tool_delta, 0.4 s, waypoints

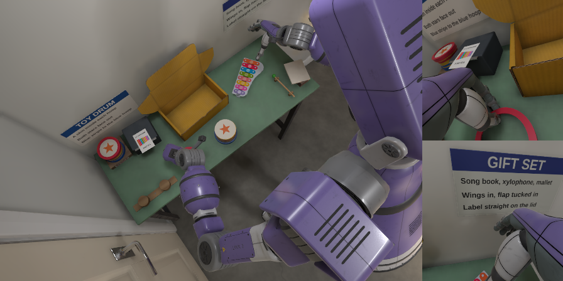R 90 892 671, -50 87 0, -16 -9 98, 96, tips 15 -15 121, 21 109 122, 4 109 124, -12 110 120. L -214 1050 283, 6 99 9, 93 -2 -37, 3, tips 15 -38 124, 21 -56 126, 4 -56 125, -13 -51 122. Base. Camera 1065, -8 95 31, 100 8 0

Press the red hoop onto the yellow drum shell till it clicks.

R500500500t500500500i500500500m500500500r500499500 L500500500500500500497t502479492i499513495m500505498r500501499 B500500500
